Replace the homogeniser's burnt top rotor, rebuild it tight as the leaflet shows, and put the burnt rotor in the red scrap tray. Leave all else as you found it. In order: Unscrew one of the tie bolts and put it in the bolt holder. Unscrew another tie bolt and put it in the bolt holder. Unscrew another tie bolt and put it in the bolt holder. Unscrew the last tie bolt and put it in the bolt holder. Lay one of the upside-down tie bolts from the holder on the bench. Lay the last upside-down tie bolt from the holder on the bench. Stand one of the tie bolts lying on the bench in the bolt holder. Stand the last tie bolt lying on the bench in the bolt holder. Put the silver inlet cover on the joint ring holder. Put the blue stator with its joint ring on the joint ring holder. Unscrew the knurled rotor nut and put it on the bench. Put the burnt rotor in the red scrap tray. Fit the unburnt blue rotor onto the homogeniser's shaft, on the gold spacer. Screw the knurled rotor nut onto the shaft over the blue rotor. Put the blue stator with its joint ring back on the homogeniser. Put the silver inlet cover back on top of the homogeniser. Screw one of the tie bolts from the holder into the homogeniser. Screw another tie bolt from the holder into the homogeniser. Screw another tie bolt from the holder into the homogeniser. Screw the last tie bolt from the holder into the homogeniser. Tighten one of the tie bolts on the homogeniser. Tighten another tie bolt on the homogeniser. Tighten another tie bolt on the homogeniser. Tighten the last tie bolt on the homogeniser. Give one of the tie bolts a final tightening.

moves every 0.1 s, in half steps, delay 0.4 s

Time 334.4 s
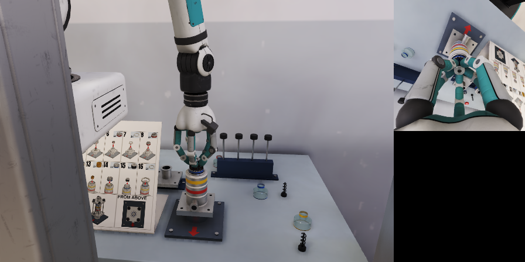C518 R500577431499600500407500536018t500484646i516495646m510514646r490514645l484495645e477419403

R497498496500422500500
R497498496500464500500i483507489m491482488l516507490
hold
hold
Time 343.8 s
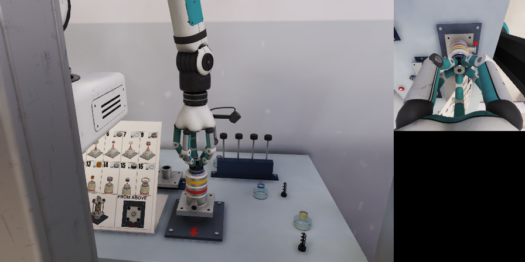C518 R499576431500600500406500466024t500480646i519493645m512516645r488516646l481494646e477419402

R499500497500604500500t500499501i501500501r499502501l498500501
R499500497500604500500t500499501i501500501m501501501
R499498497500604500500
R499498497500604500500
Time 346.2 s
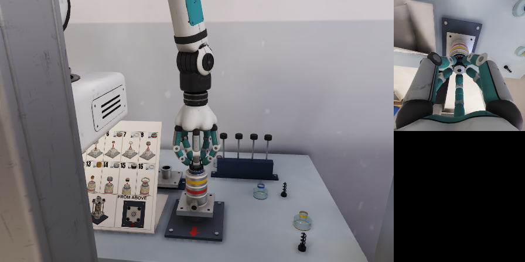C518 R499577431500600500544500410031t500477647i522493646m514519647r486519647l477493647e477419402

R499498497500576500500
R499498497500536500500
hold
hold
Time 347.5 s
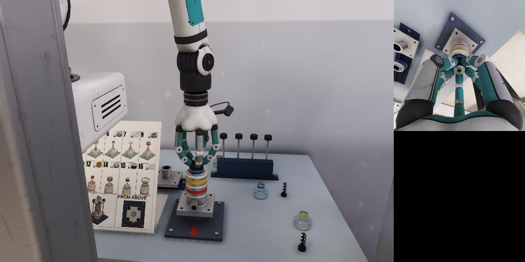C518 R499576431500600500456500410022t500481647i519494647m511516647r489516647l482494647e477419402

R499496497500398500500t500512493i484505490m490485489r510486490l517507489
R499498497500396500500t500514492i482506489m489483488r511484488l519508488
R499498497502394501500i482506488m489483487l520507487
R499496497502394501500
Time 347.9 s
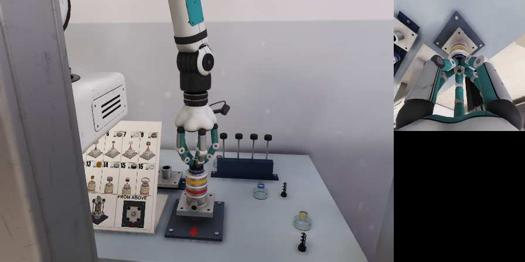C518 R499577431500600500487500401018t500483646i516495645m509514646r490514646l484494646e477419402

R499496497500394500500
R499496497501394498500
R499496497500394500500
R499496497500394500500
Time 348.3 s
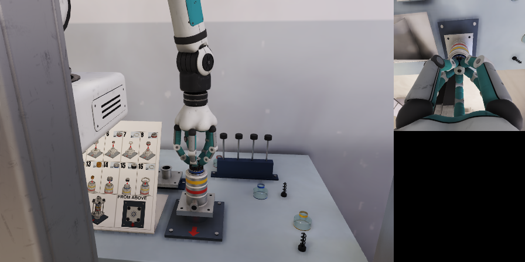C518 R499577431500600500560500420017t500483646i516494645m509514646r490513646l484494646e477419402

R499498497500394500500l519508487
R499498497500396500500
R499496497500394500500
R499496497500394500500
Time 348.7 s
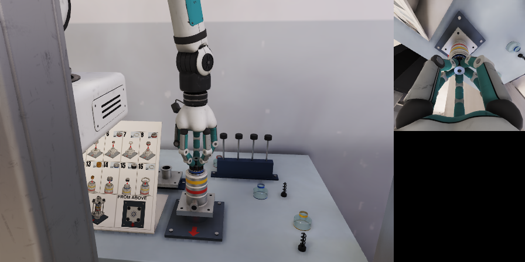C518 R499577431500600500599500485017t500483646i516494645m509514646r490513646l484494646e477419402

R499498497500394500500
R499498497500394500500
R499498497500394500500m490482488
R499498497500396500500
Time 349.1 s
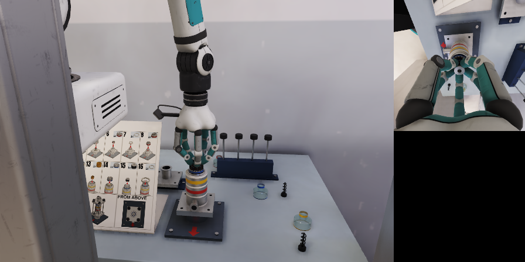C518 R499577431500600500586500551017t500483646i516494645m509514646r490514646l484494646e477419402

R499498497500396500500
R499498497500394500500
R499498497500394500500
R499498497500394500500
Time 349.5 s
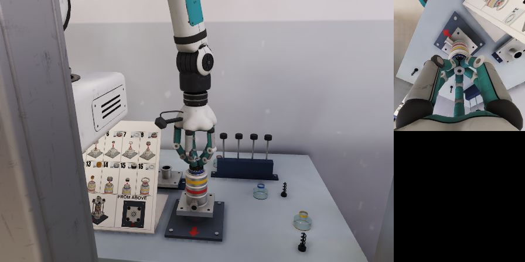C518 R499577431500600500525500597017t500483646i516494645m509514646r490514646l484494646e477419402

R499498497500394500500
R499498497500394500500
R499498497500394500500
R499498497500394500500
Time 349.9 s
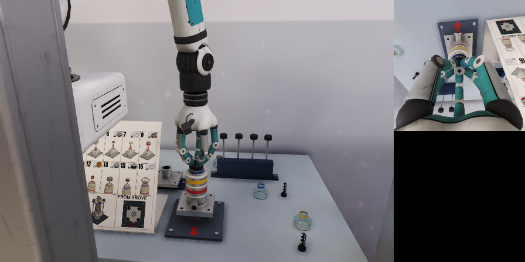C518 R499577431500600500442500582017t500483646i516494645m510514646r490514646l484494646e477419402

R499498497500394500500
R499498497500394500500
R499498497500396500500
R499498497500422500500
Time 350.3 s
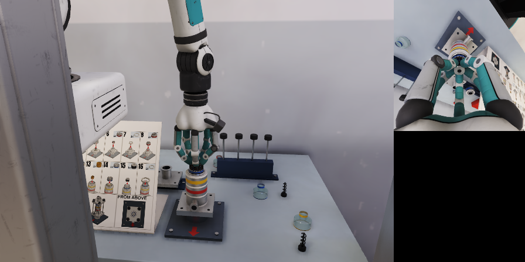C518 R499577431500600500401500517017t500483646i516494645m510514646r490514645l484494646e477419402

R499498497500462500500
hold
hold
R499498497500504500500t500511494i487505493m493487492r507488492l514506492
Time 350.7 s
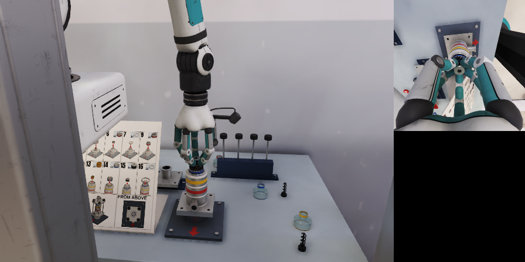C518 R499576431500600500413500451017t500483646i516494645m510514646r490513645l484494646e477419402

R499498497500506500500t500503498i496501498m498496498r502496498l504502498
R499498497500508500500t500499500i501500500m500501500r500501500l499500500
R499498497500514500500
R499498497500524500500m500501500r499500500
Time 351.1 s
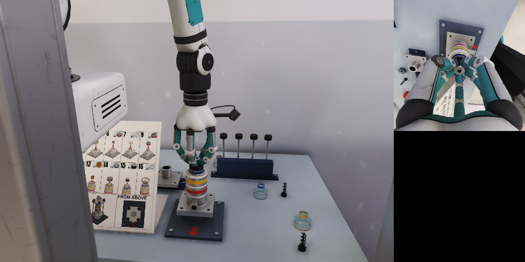C518 R499576431500600500422500438017t500483646i516494645m510514646r490513645l484494646e477419402

R499498497500538500500t500499500i500500499r499500500l500500499
R499498497500564500500t500497499i503500499m502503499r498502499l497499499
R499498497500588500500t500496499i504500499r497503499
R501498498500600500500i503500500r498502500
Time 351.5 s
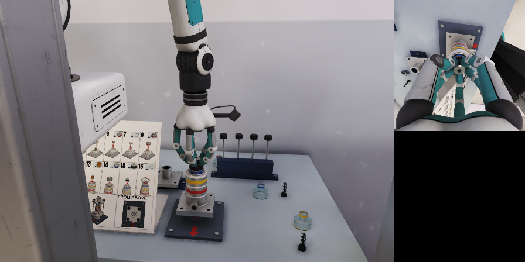C518 R499576431500600500418500443021t500481646i518493646m511515646r490515646l482494646e477419402

R501498498501604498500t500498501i501500501m501502501r499502501l498499501
R499498497501604498500i501500501m501501501r499501501
R498498499500604500500i501500501m501501501r499501501l498499501
R500498500500604500500
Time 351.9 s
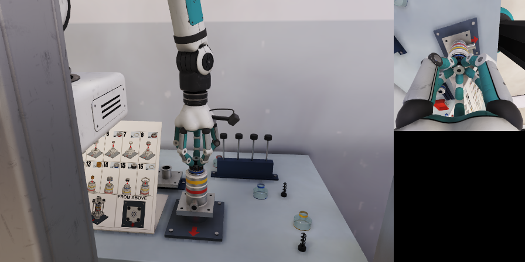C518 R499576431500600500401500484026t500478646i520493645m512517645r488517645l480494645e477419402

R501498498500604500500
R499498497500604500500
R499498497502604501500
R499498497502604501500
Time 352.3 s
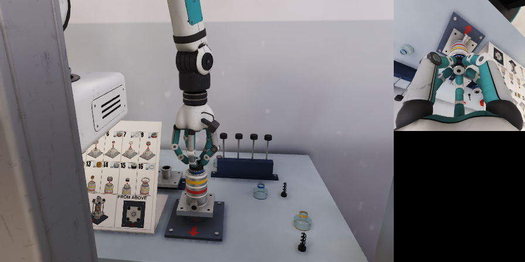C518 R499576431500600500424500565030t500476647i522493646m513519646r486519646l478493646e476418402

R501500498500604500500
R501500498500604500500
R499498497500604500500
R499498497500604500500
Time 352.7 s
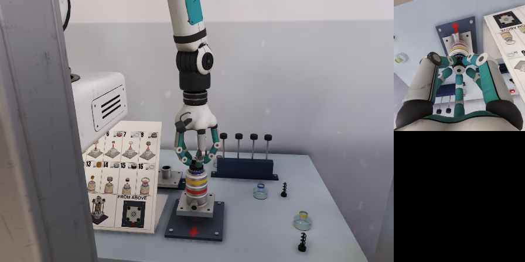C518 R499576431500600500480500598031t500476647i522493646m514519646r486519647l477492646e476418402

R499498497500604500500
R499498497500604500500
R499498497500604500500
R501498498500604500500
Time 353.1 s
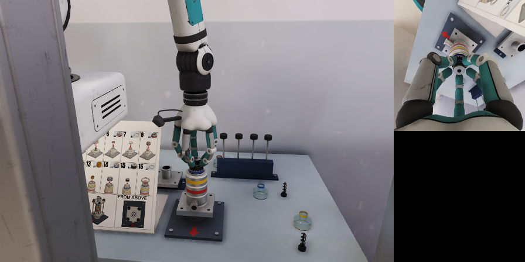C518 R499576431500600500562500578031t500476647i522493646m514519646r486519647l477492646e477418402

R501498498500604500500
R499500497500604500500
R499500497500604500500
R499498497500604500500
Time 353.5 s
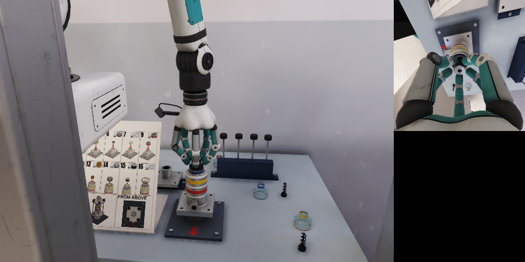C518 R499576431500600500597500523031t500476647i522493646m514519646r486519647l477492646e476418402

R499498497501604498500
R499498497501604498500
R498498499500602500500
R501498498500602500500
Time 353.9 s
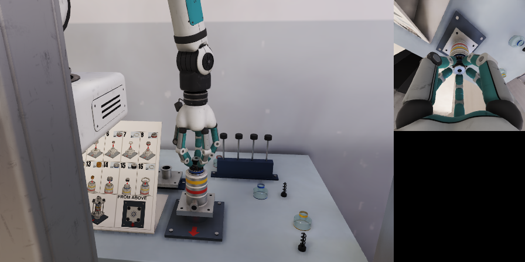C518 R499576431500600500586500448031t500476647i522493646m514519646r486519647l477492646e477419402

R501500498500604500500
R499500497500604500500
R499498497500578500500
R499498497500536500500
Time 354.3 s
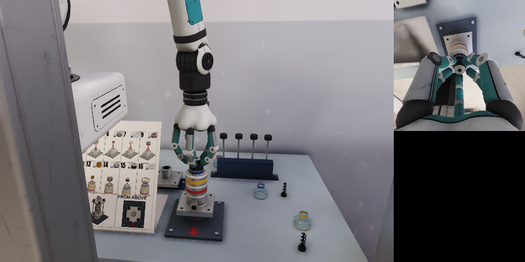C518 R499576431500600500517500401031t500476647i522493646m514519646r486519647l477492646e477418402

hold
hold
Rt500502500i499500500m499499500r501498500l501501500
R499498497501498498500t500505500i496501500m498497500r503496500l504502500
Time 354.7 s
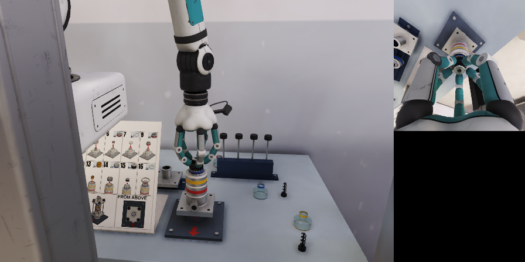C518 R499576431500600500458500409031t500476647i522493646m514519646r486519647l477492646e477418402

R499498497501496498500t500505500
R499498497500492500500t500505500i496501500m498496500r503496500l504501500
R500498500500486500500t500501500m499498500r501499500
R499498497500474500500t500505497i493502497m496494497r505494496l507502497
R499498497500442500500t500510494i487504492m492489492r509488491l513504492
